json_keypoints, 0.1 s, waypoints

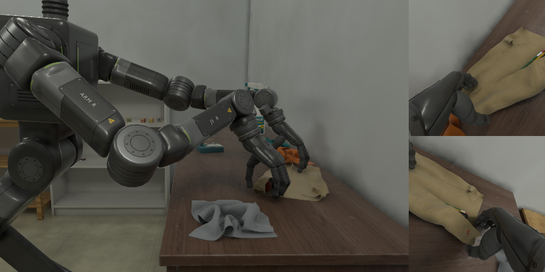R 564 -139 824, -12 9 -99, 90 -42 -14, 56, tips 15 11 124, 21 82 126, 4 82 125, -13 83 122, -28 85 109. L 681 72 825, -14 2 -99, -91 38 14, 80, tips 15 1 124, 21 -94 126, 4 -94 125, -13 -94 122, -27 -96 107. Base. Camera 371 -942 1108, 5 98 -18, 100 -4 1
{"right": {"points": [577.4, -149.9, 942.2, 529.6, -123.1, 828.9, 597.5, -155.2, 818.1], "thumb": [15.3, 11.1, 124.1], "index": [20.9, 81.9, 125.6], "middle": [4.1, 82.0, 125.2], "ring": [-12.6, 82.9, 121.5], "little": [-27.6, 84.9, 109.2]}, "left": {"points": [698.3, 69.8, 943.4, 635.6, 91.3, 831.6, 727.0, 53.2, 817.7], "thumb": [15.2, 0.9, 124.1], "index": [20.9, -94.2, 125.7], "middle": [3.6, -93.9, 125.0], "ring": [-12.6, -94.3, 121.9], "little": [-27.5, -95.8, 106.7]}, "base": [0.0, 0.0, 0.000]}

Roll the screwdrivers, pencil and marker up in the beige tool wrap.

{"right": {"points": [576.8, -149.8, 943.0, 529.3, -123.3, 829.5, 597.3, -155.3, 818.9], "thumb": [15.3, 11.0, 124.1], "index": [20.8, 82.1, 125.6], "middle": [4.2, 82.1, 125.1], "ring": [-12.6, 83.1, 121.6]}, "left": {"points": [698.4, 68.8, 942.6, 635.8, 90.2, 830.8, 726.9, 52.2, 817.0], "thumb": [15.2, 0.8, 124.1], "index": [20.9, -93.8, 125.6], "middle": [3.7, -94.1, 125.0], "ring": [-12.6, -94.5, 121.9], "little": [-27.3, -96.1, 106.9]}, "base": [-0.7, -0.2, 0.000]}
